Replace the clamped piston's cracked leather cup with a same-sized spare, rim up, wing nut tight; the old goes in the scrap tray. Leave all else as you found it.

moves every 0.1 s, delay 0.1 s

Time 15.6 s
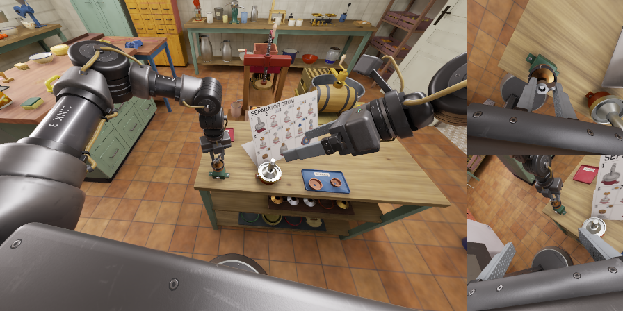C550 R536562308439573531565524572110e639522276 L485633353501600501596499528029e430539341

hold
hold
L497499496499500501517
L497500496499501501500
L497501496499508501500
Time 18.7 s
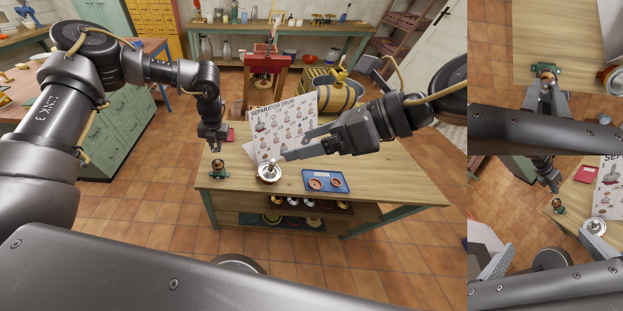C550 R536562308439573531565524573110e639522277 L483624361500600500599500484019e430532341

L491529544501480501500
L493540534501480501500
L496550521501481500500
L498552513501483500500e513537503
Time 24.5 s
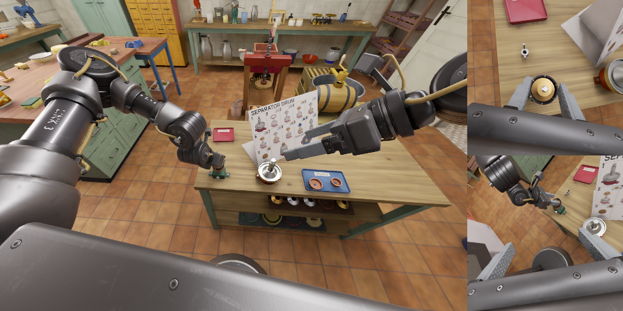C550 R536562308439573531565524572110e639521276 L485635353523583551591500459046e421543341

L500503500
hold
L500500500501500500460
L500500500501500500460
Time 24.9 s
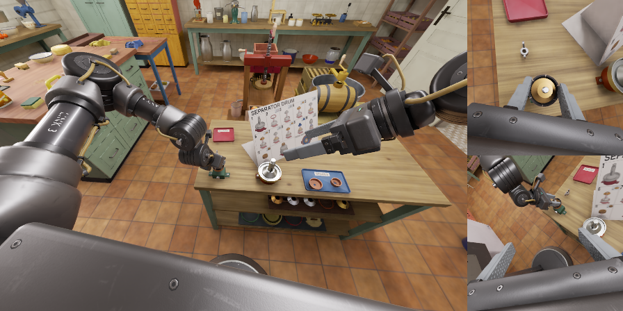C550 R536562308439573531565524572110e639521276 L485636354523583551591500459046e421545341

L500500500500500500460
hold
L500500500500500500468
hold
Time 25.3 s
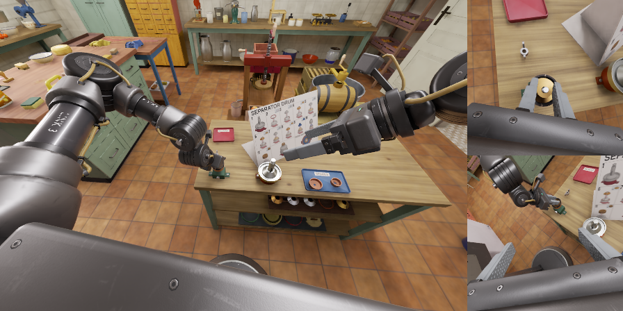C550 R536562308439573531565524572110e639521276 L485637354523582552591500459025e421545341

L500498500
L500492500
L500485500
L500476500
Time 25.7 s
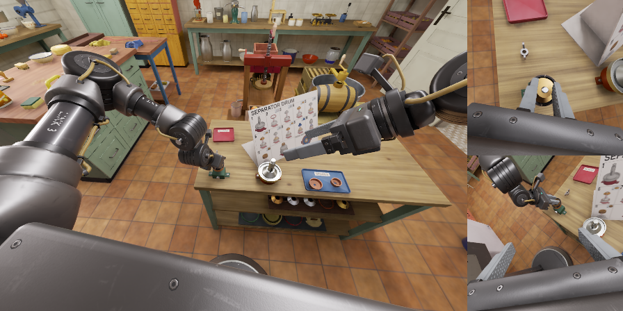C550 R536562308439573531565524572110e639521276 L485635354523582552591500459024e421544341

L500471500
L500468501
L501469504e500472495
L506477516e498481496
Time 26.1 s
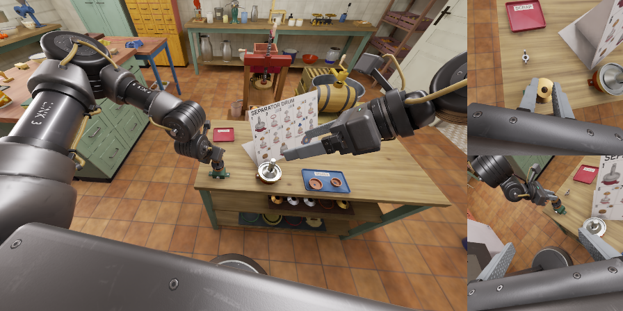C550 R536562308439573531565524573110e639522276 L485624354523582552591500459024e421535340

L511487529e498492498
L516497543e501505501
L518501551500499500500e504510503
L519506554e511515505
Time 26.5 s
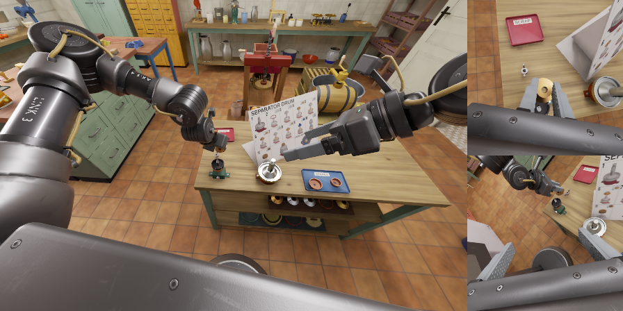C550 R536562308439573531565524572110e639522276 L490620366523583552591500459024e421531339

L519513552e515519506
L516525544e515525506
L513538535e516532506
L508549524500499499500e514538505
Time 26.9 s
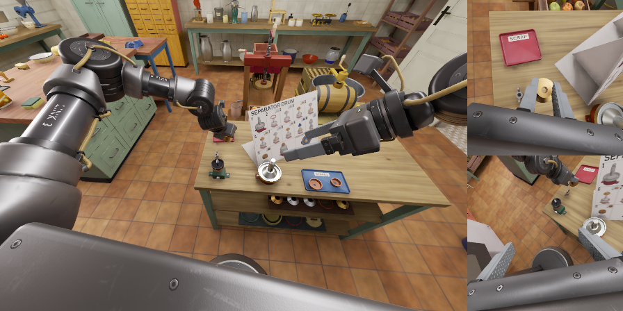C550 R536562308439573531565524572110e638522276 L496627384522583552592501460024e426538341

L505553515e513539504
L502549508
L501542503501500500500
L501531501
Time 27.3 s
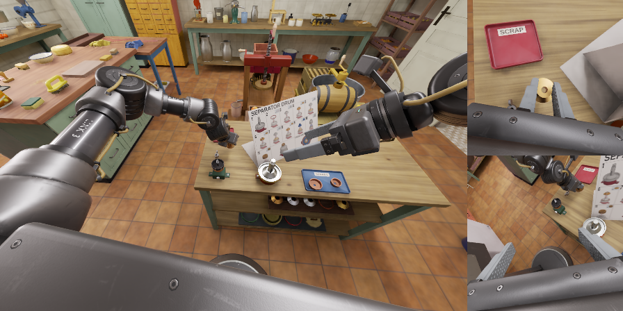C550 R536563308439573531565524572110e639522276 L499646390522583552592500461024e431552342

L500523500
L500513499
hold
hold
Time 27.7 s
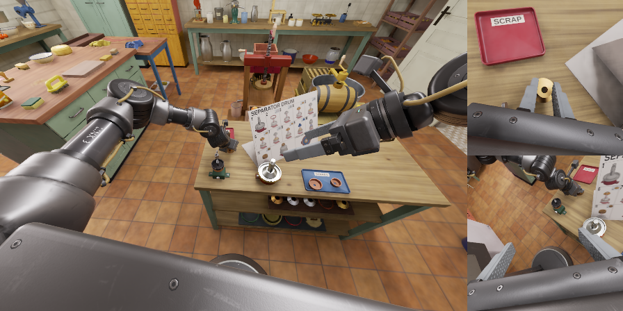C550 R536563308439573531565524572110e639522276 L499654390522582552592500461024e433560342

hold
L500502500
L500505500
L500508500
L500508500500500500512
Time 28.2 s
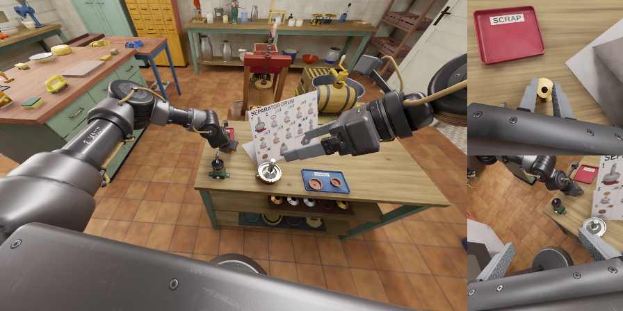C550 R536562308439573531565524572110e639522276 L499655390522582552592500461024e433560342

L500505500
hold
hold
L500499500
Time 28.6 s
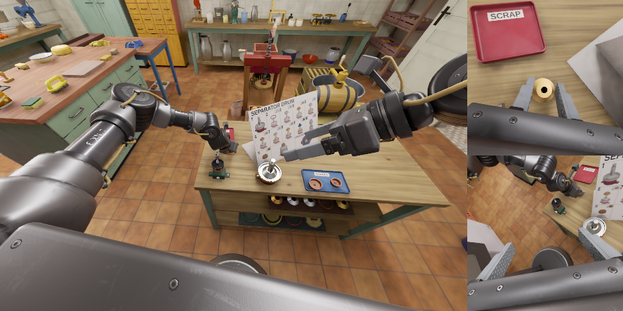C550 R536563308439573531565524572110e639522276 L499657390522582552592500461036e433562342

L500492500
L499483499500500500537
L498468495
L496458489e489468502
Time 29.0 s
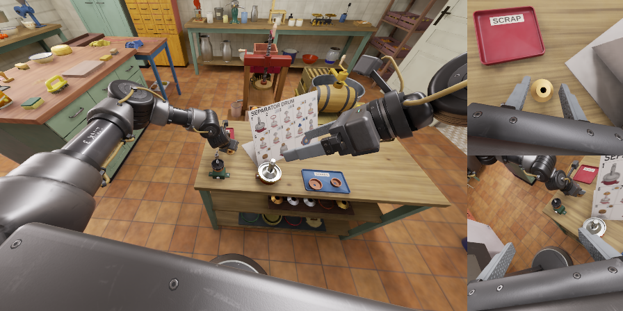C550 R536563308439573531565524572110e639522276 L499653390522582552592500461058e433560342

L493449481e484462499
L490449473501500500500e481459496
L487455464e481463495
L484463456501501500500e481468494
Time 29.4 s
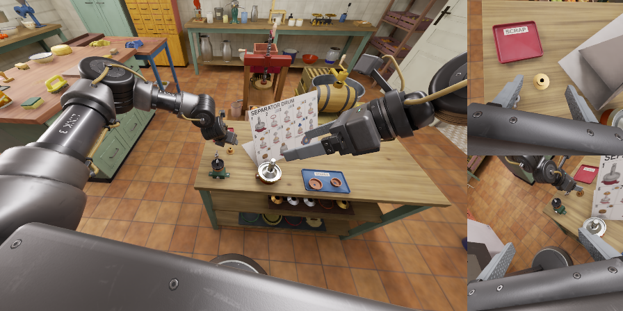C550 R536562308439573531565524573110e639522276 L496634383523582553592500461073e427547342

L481476449e485478495
L480489445e490484496
L480502446500500500500e498495499
L483511452e503503501
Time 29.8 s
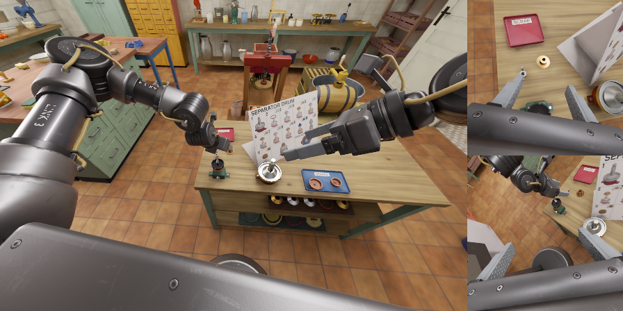C550 R536562308439573531565524573110e639522276 L490626366523581554592500460073e421537340

L488517467500500500500e504510502
L493518481e506513503
L497513492e502509501
Le502505501
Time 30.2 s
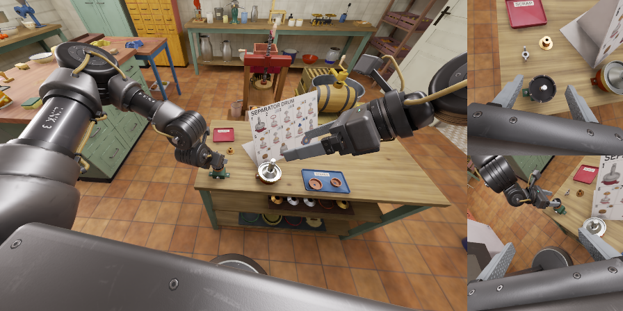C550 R536562308439573531565524572110e639522276 L484632352524581554592500460073e422540341

L500501499
hold
hold
hold
hold
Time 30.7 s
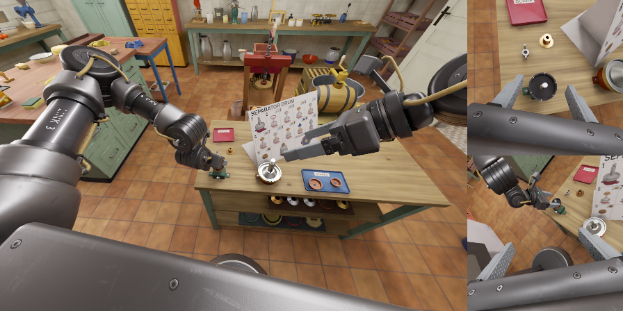C550 R536562308439573531565524572110e639522276 L484633352523581554592500460073e423542341

L500501500
hold
hold
hold
L500504501500501500497
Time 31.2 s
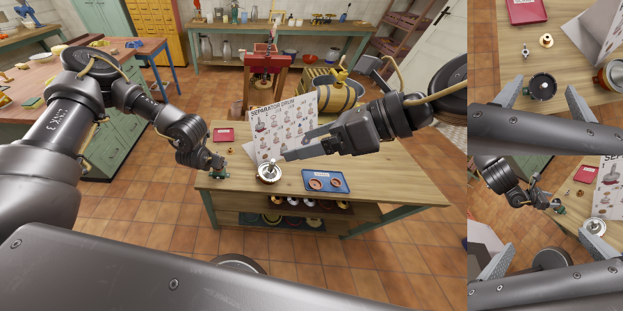C550 R536562308439573531565524572110e639522276 L484633352523581554592500460073e423542341

L501509502500501500496
L501514504500500500497
L501516504
L501516504
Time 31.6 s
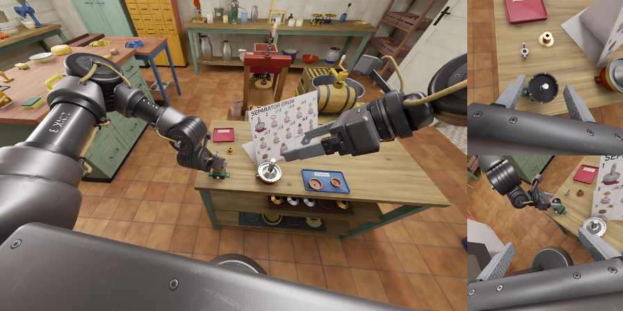C550 R536562308439573531565524572110e639522276 L485637353524581554591500460067e422545341

L501513502
L501507501
hold
L500500500
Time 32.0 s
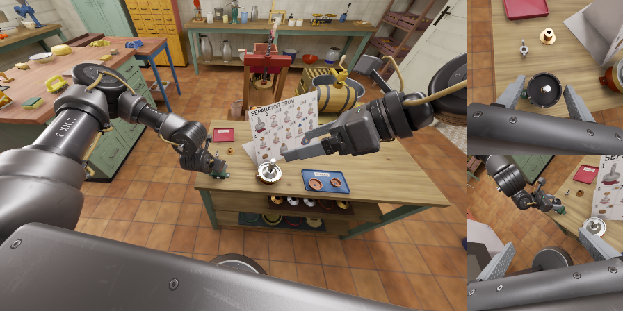C550 R536562308439573531565524572110e639522276 L485641354523581554591500460067e421550341

L500500500500500500497
hold
L500500500500500500496
L500500500500500500497
hold
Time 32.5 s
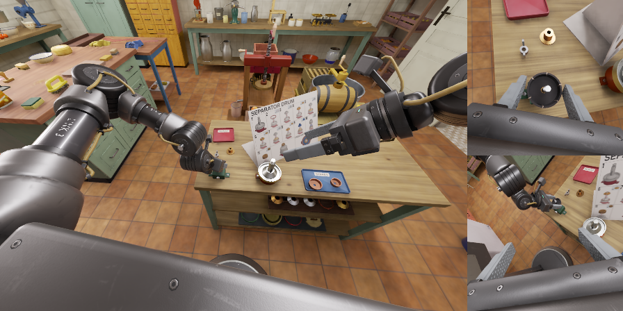C550 R536562308439573531565524572110e639522276 L485641354523581554591500460063e421550341

L500500500500500500497
hold
L500500500500500500497
hold
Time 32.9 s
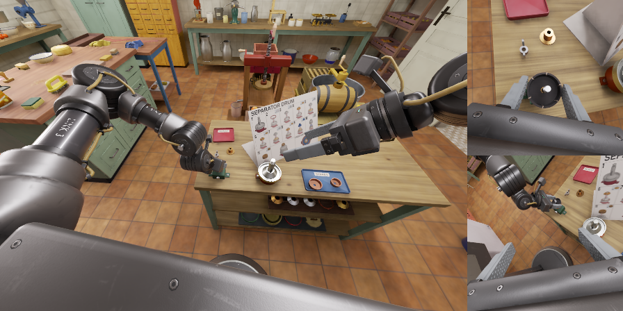C550 R536562308439573531565524572110e639522276 L485641354523581554591500460058e421550341

L500499500500500500497
hold
hold
R501500500500500500497 L500499500
R506500503500502500500 L500493500500500500497e503491501
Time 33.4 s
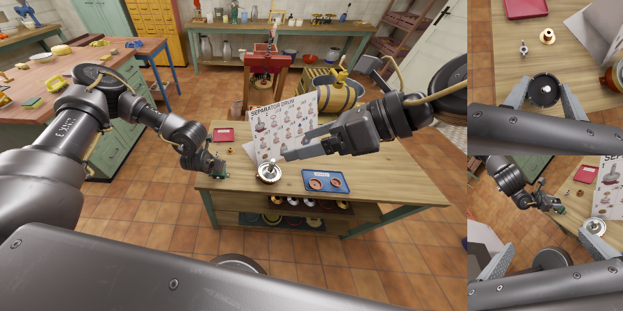C550 R536562308439573531565524572110e639522276 L485641354523581554591500460053e421550341

R514500508500504499500 L500484500500500500496e504483501
R527499515499508498497 L500475500500500500508e503475499
R539499521499511497500 L500469500e503471498
R548500526498514497497 L500468500500500500508e502470497
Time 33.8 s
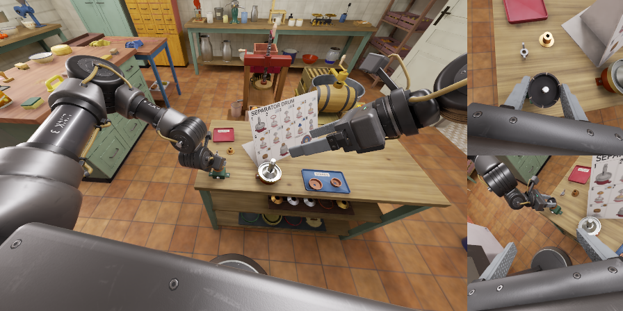C550 R541562311441574533568523569104e641523273 L485636354524581554591500460052e421545341

R553502529498516497500 L500468503e498470495
R555507531498518496497 L500476516e492480495
R554513530498519495500 L501485532500499500500
R551520529498520495497 L502494548500498500500
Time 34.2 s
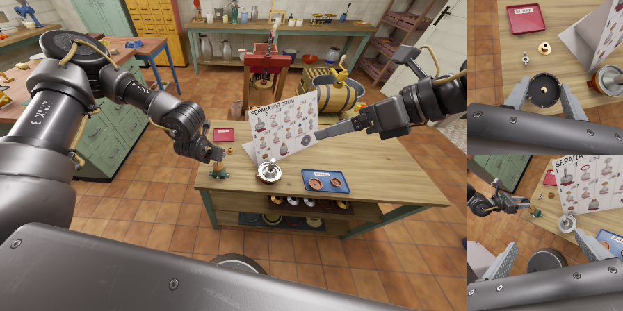C550 R560563321451577542581522554098e646525265 L485624355524581554591500460052e420534340

R546528526498521495500 L502500556500497500500
R541537522498521495497e503509498 L502502560500497500500
R535543518498521495500e501507502 L502502561501497499500
R529550514498520495497e499509507 L502502561501497499500
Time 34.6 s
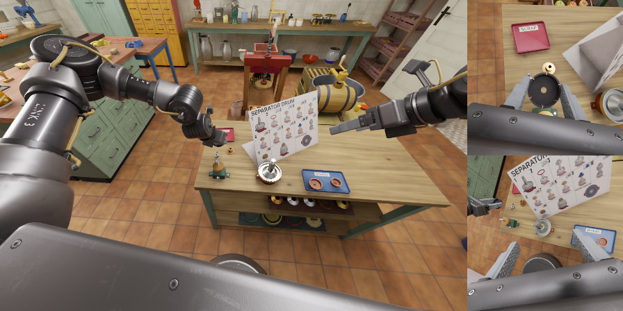C550 R578573331469581550594518530092e649529263 L486623375522581554593500463052e417537339

R521555510498519495500 L502502561501497500500
R515559507498518495497 L503505560500497500500
R510561505499518496500e491518524 L503509560501497500500e526513506
R509561503499517496497e488515525 L503521554501497500500
